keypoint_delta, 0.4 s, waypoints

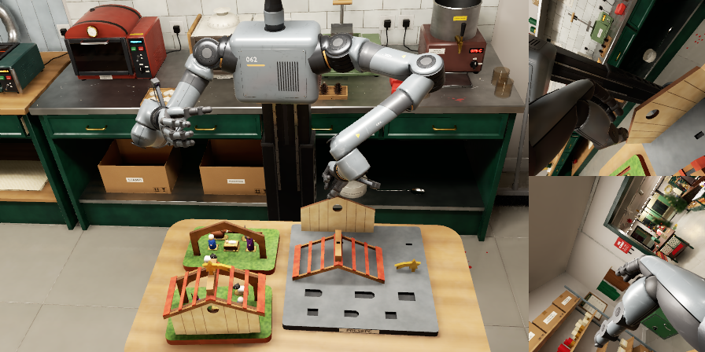R -210 648 1096, 94 -17 -28, -31 -13 -94, 96, tips 17 -13 122, 29 106 123, 6 107 125, -18 107 121. L 134 1044 1279, -40 91 8, -12 4 -99, 23, tips 17 -27 124, 25 -67 125, 6 -66 125, -13 -40 66. Base. Camera 1251, -4 60 80, 100 7 0

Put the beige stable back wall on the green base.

R500500500 L525512514501501496502500505t500500500i500501500m500500500r500500500 B500500500
